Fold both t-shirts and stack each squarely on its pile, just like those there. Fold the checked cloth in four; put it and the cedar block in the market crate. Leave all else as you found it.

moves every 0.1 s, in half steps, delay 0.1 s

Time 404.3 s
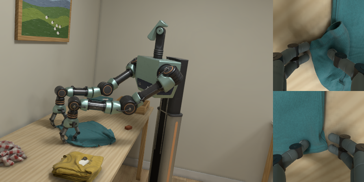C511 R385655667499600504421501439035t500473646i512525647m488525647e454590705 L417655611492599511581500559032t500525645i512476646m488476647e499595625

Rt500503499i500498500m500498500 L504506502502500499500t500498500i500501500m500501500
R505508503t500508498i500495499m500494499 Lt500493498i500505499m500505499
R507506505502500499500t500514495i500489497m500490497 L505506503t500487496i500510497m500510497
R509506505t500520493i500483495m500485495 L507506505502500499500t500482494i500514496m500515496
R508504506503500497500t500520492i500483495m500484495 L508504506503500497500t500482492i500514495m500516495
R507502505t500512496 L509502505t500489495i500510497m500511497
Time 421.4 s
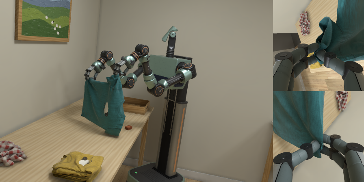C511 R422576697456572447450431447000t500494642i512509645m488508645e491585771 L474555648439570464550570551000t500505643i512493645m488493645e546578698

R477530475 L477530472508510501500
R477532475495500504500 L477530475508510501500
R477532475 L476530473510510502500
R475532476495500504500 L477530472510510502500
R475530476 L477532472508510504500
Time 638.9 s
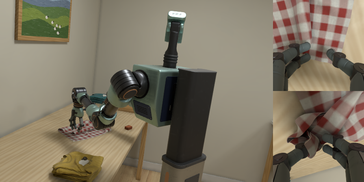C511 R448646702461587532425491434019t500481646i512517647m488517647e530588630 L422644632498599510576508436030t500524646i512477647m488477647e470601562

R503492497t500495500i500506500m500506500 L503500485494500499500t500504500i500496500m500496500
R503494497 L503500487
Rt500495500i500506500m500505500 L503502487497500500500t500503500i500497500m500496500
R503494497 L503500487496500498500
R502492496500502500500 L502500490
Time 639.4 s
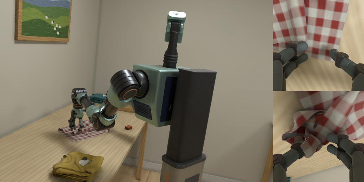C511 R448645702461587532425491434033t500474646i512524647m488524647e530588630 L423645628498600507576506436040t500529646i512472647m488472647e470602561

R503490495499506498500m500501500 L502498493497500500500i500499500
R504488492496510498500t500499500i500501500m500502500 L502498493
R505484491494514499500
R508480488492520499500t500499500i500502500m500502500 L502500493
R510476484490524498500t500499500 L501500492497500500500
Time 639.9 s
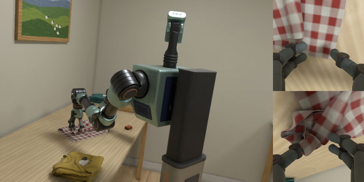C511 R448642701465588532420489441037t500473646i512526647m488527647e529588629 L423645627499600505577504436042t500530646i512471647m488471647e470602561

R510474481489528499500t500498500i500502500m500501500 L502500490
R512476480487532497500m500501500 L501500492497500500500
R514482479486532496500t500498500i500501500m500501500 L504500492
R514484479487534497500t500499500m500501500 L502500493497500500500
R514490479487534497500 L502500493
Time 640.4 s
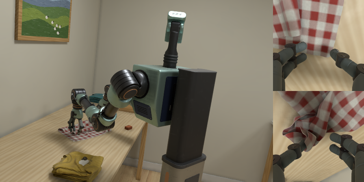C511 R451637696475592530407486465041t500470646i512528647m488528647e527587627 L423646625499600503577503436042t500530646i512471647m488471647e470603560

R515496477486534499500 L501498494497500500500
R515496477486532499500 L502498496
R517500476485532497500 L502498496
R515498477486532496500
R517500476486534496500 L502498496
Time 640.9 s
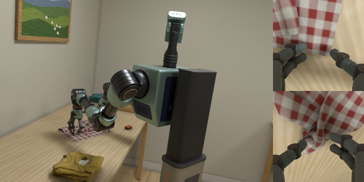C511 R454637691484595525401485493041t500470646i512529647m488529647e526586626 L423646624499600501577501436042t500530646i512471647m488471647e470603560

R518500475487534497500 L502498496499500498500
R519502476486534499500 L503500495
R518504475486534499500 L502498496
R519506476486532496500 L502498496
R520506474486534496500
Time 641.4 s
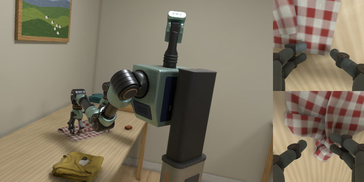C511 R458638685493598517404489525041t500470646i512529647m488529647e525585626 L423646624500600501577500436042t500530646i512471647m488471647e470603560

R520508474486534499500 L502498496
R520510474486532499500
R519512476487530497500
R518510481490526498500
R516510482492522499500
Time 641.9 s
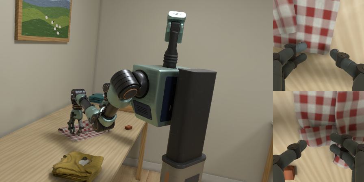C511 R463641678499600505416496555041t500470646i512529647m488529647e526588625 L423646623500600501577500436042t500530646i512471647m488471647e470603560

R513508484492516499500
R510506490494512499500 L500498497
R506502492497508500500
hold
hold
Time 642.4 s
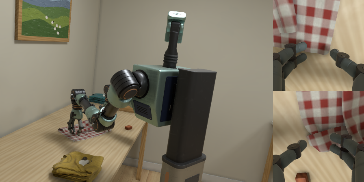C511 R465643676500600500423500564041t500470646i512529647m488529647e527589625 L423646623500600501577500436042t500530646i512471647m488471647e470603560

hold
L500508500498502501500
L497516503498506501500
L494522502500508500500
L491524502500510500500
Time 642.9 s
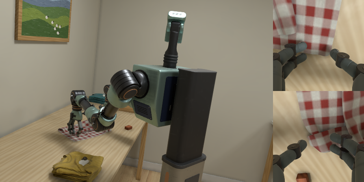C511 R465643676500600500423500564041t500470646i512529647m488529647e527589624 L422649624500600500574500433042t500530646i512471647m488471647e469603560

L491524502500510500500
L494520502500508503500
L497510500
hold
hold
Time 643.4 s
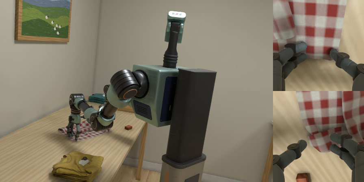C511 R465643676500600500423500564041t500470646i512529647m488529647e527589624 L421654624499600500571500429042t500530646i512471647m488471647e468602560

L502498499
hold
L502502499
L502504499
L502506499
L502506499
L502506499
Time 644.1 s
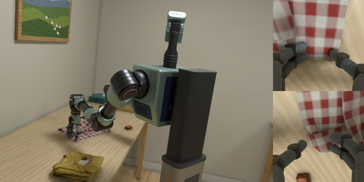C511 R465643675500600500423500564041t500470646i512529647m488529647e527589624 L421655624499600500571501429042t500530646i512471647m488471647e468602560

L503508497
hold
hold
Lt500498500i500502500m500502500
L502506499500500497500t500494499i500505499m500505499
Lt500487497i500510498m500510498
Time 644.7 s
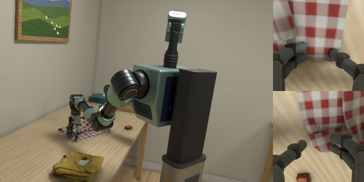C511 R466643675500600500423500564041t500470646i512529647m488529647e527589625 L421655624499600500571501429041t500529645i512472647m488471647e468602560

L500506497499500498500t500481494i500515496m500515496
Lt500480493i500516496m500516496
Lt500488497m500511498
L503502497t500497500i500505500m500505500
L502502499t500501502i500500501m500502501
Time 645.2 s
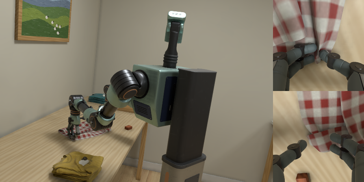C511 R465643676500600500423500564041t500470646i512529647m488529647e527589625 L420656624500600499571500429005t500510641i512490642m488486643e467602560

L502504499t500502502i500498502m500501501
Lt500503502i500497502m500499502
L503506497t500503502i500497502
Lt500504502i500497502m500498502
Li500497502
Lt500505502i500495502m500496502
Lt500507502i500493502m500494502
L503506497t500508503i500492502m500493502
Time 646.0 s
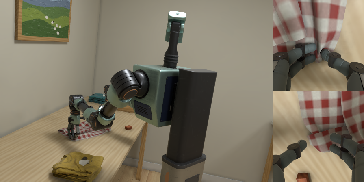C511 R466643675500600500423500564041t500470646i512529647m488529647e527589625 L420655625499600500571500429009t500513643i512488645m488487645e467601560

Lt500508503i500492502m500492502
Lt500508503i500493502m500493502
Lt500504502i500498502m500498502
L502508496t500500501i500500501m500500501
L502506496t500496499i500503499m500503499
Lt500494498i500505498m500504498
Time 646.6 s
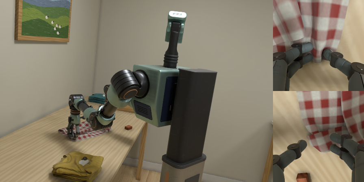C511 R466643675500600500423500564041t500470646i512529647m488529647e527589625 L420655625500600500571500429018t500518645i512483646m488483646e467601560

Lt500491497i500507498m500507498
Lt500491497i500507498m500507498
L502504499t500488495i500510497m500510497
Lt500488495i500509497m500511497
L503504497t500490496i500506498m500510498
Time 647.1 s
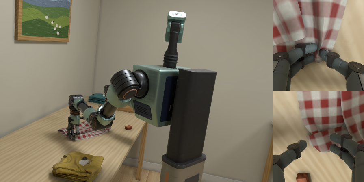C511 R466643676500600500423500564041t500470646i512529647m488529647e527589625 L420656625500600499571500429003t500509643i512492643m488487644e467601560

L503506497t500492496i500503499m500509498
Lt500494498i500502500m500506499
Lt500497499i500500501m500502500
Lt500495499i500502500m500503500
hold
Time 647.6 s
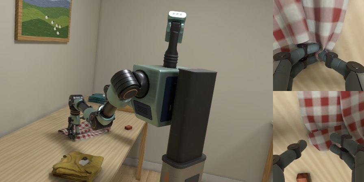C511 R466643675500600500423500564041t500470646i512529647m488529647e527589625 L420656625500600500571500429000t500507643i512493644m488491644e467601560

L502506499t500489495i500507497m500508497
Li500508497m500509497
Lt500483491i500513495m500513495
Lt500482490i500513494m500514494
L500506497t500481489i500514494m500514494
Lm500514494
hold
hold
L502504496
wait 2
R490500490
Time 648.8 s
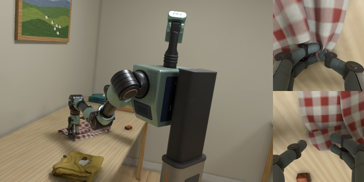C511 R466643676500600500423500564041t500470646i512529647m488529647e527589625 L420656625500600500571500429000t500507643i512494644m488493644e466601560

R479502481
R470508476
R466514474
R470520476
R481522482
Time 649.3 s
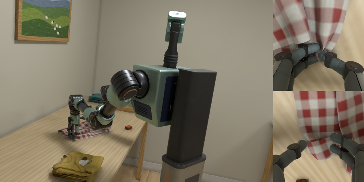C511 R460645672500600500423500564041t500470646i512529647m488529647e524585624 L420656625500600500571500429000t500507643i512494644m488493644e466601560

R492526491
R497530497500500500500
R503528500
R507522502
R508512504
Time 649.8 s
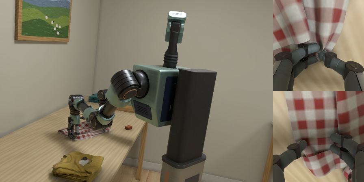C511 R457653670500600500423500564041t500470646i512529647m488529647e522581625 L420656625500600500571500429000t500507643i512494644m488493644e466601560

R509504505
R509498508
R514498511
R517498515
R519498518
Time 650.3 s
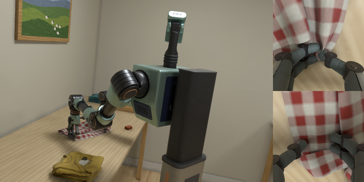C511 R459654673500600500423500564041t500470646i512529647m488529647e523582627 L420656625500600500571500429000t500507643i512494644m488493644e466601560

R519498518
R521498519
R521498519
R521496519
R521496519
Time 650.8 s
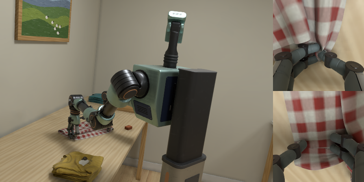C511 R464654678500600500423500564041t500470646i512529647m488529647e526583629 L420656625500600500571500429000t500507643i512494644m488493644e466601560

R521498519
R521498519
R521498519
R521498519
R521498519
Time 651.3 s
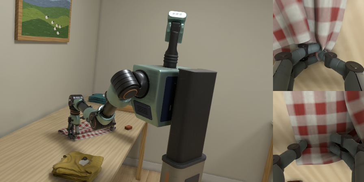C511 R468654683500600500423500564041t500470646i512529647m488529647e528584631 L420656625500600500571500429000t500507643i512494644m488493644e466601560

R518498519
R518498519m500501500
R518498516
R516498513
R512498508
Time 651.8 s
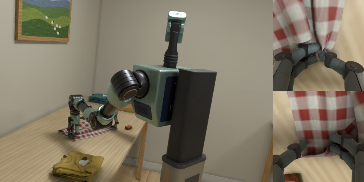C511 R473654689500600500423500564042t500470646i512529647m488529647e531583635 L420656625500600500571500429000t500507643i512494644m488493644e466601560

R508498506
hold
Rm500501500
R503498497
hold
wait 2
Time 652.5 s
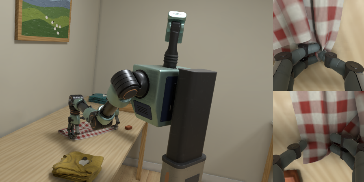C511 R474654690500600500423500564042t500470646i512529647m488529646e531583636 L420656625500600500571500429000t500507643i512494644m488493644e466601560

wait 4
R503498497
R506498501
R507498505
R509498511
R511498514
R511498514
R511498514500502500500
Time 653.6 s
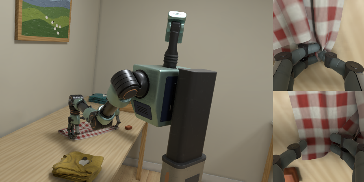C511 R475654693500600500423500564042t500470646i512529647m488529646e531581637 L420656625500600500571500429000t500507643i512494644m488493644e466601560

R512498511
R509496508
Rm500499500
Ri500501500
hold
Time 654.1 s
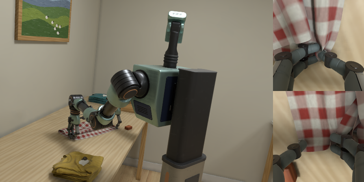C511 R477654696500600500424500565042t500470646i512529647m488529647e531576640 L420656625500600500571500429000t500507643i512494644m488493644e466601560

hold
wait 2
R502500496
R503504497
R503506495
hold
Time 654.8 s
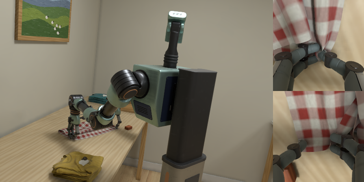C511 R477655696500600500424500565042t500470646i512528646m488529647e531574641 L420656625500600500571500429000t500507643i512494644m488493644e466601560

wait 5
Rt500503500i500499500m500498500
R506506495t500507498i500495499m500495499
Rt500514496i500490498m500490498
R508504494t500520493i500484496m500485495
Rt500520493i500483496m500484495
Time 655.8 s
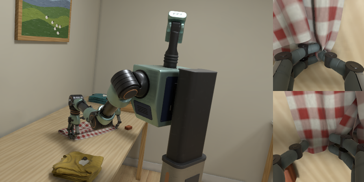C511 R477655696500600500424500565025t500480643i512523645m488522645e531575641 L420656625500600500571500429000t500507643i512494644m488493644e466601560

R506502492499500498500t500512497m500489498
R506502492t500504501i500494500
R505502493t500497504i500499502m500499502
R506502495t500496503i500501502m500501502
R508504494t500492504i500505503m500505503
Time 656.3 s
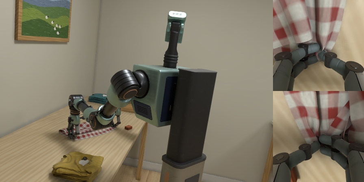C511 R477656696500600500424501565000t500493640i512509643m488509643e531574641 L420656625500600500571500429000t500507643i512494644m488493644e466601560

R509506492t500490505i500507504m500507503
Rt500489505i500508504m500507503
Rt500492504i500506503m500505502
R509508492t500492504i500506503m500504502
Rt500497502i500502501m500500501
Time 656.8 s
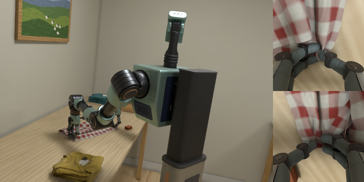C511 R478655695500600500424500565009t500488643i512513645m488515646e532578640 L420656625500600500571500429000t500507643i512494644m488493644e466601560

R509508492t500503499i500497499m500495498
Rt500508497i500493497m500491497
Rt500506498i500493498
Rt500509496i500492497m500492497
R505504493t500508497i500493498m500493497
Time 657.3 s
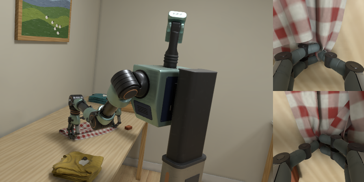C511 R478655695500600500424501565000t500493641i512508644m488509644e533580639 L420656625500600500571500429000t500507643i512494644m488493644e466601560

Rt500511495i500490497m500489496
R506504492
Rt500508497
R506506495t500506498i500496499m500491497
Rt500504498i500497499m500492497
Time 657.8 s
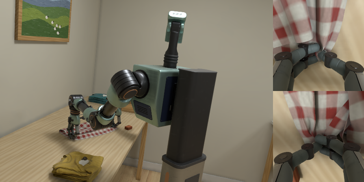C511 R479655695500600500424500565000t500498640i512502643m488508644e533582639 L420656625500600500571500429000t500507643i512494644m488493644e466601560

Rt500503499i500499500m500493498
Rt500509496i500494497m500488496
R506506495t500514492i500489494m500484493
R508508494t500515491m500483492
Rt500515491i500489494
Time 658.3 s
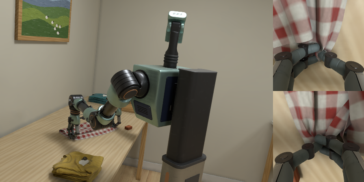C511 R479655695500600500424500565000t500498641i512501643m488508645e533582638 L420656625500600500571500429000t500507643i512494644m488493644e466601560

R508506494
hold
hold
hold
R503498495
R505496493
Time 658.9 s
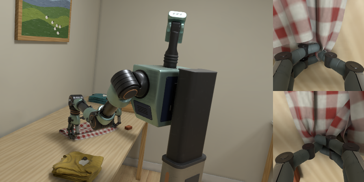C511 R479655694500600500424500565000t500498641i512501643m488508645e533583638 L420656625500600500571500429000t500507643i512494644m488493644e466601560

R504488492
R504482492m500483492
R502478490
R502478490
R501478494i500489494
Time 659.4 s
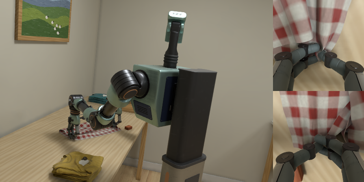C511 R479651693500600499424501565000t500500640i512501643m488505645e535587636 L420656625500600499571500429000t500507643i512494644m488493644e466601560

R502484496t500514492
hold
R502496496
Ri500488494m500484492
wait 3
R500498500
hold
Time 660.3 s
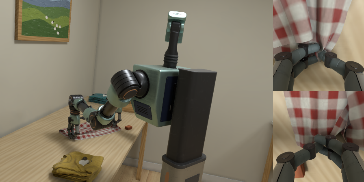C511 R479649692501600499424501565000t500500641i512501643m488505645e535587636 L420656625500600499571500429000t500507643i512494644m488493644e466601560

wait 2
R500498497t500512493i500490495m500485493
Rt500502499i500498499m500494497
R499496496t500490503i500508502m500504500
R499494496t500487505i500511503m500508502
R499494493t500482505i500514503m500514502
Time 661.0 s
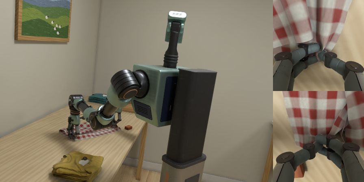C511 R479649692501600499424501565000t500496642i512504644m488506645e534587636 L420656625500600499571500429000t500507643i512494644m488493644e466601560

R499494493500498500500t500491503i500508502m500507502
R501494494t500491501i500509501m500509501
R499492496501500502500t500497500i500504500m500504500
R499494496t500492500i500509500m500508500
R499494493t500497500i500503500m500503500
